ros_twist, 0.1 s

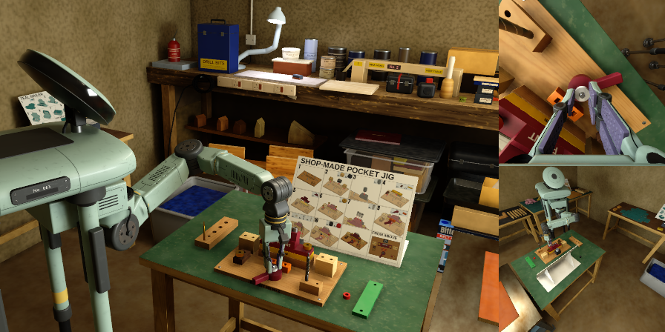R 590 -290 897, 0 0 -100, -89 46 0, 23. Base. Camera -328 -1102 1691, 66 66 -36, 72 -70 2

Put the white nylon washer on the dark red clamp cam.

twist: {linear: {x: 0.000, y: 0.001, z: -0.015}, angular: {x: 0.00, y: 0.00, z: 0.00}}
gripper: {position: 0.000}
cmd_vel: {linear: {x: 0.000, y: 0.000}, angular: {z: 0.00}}
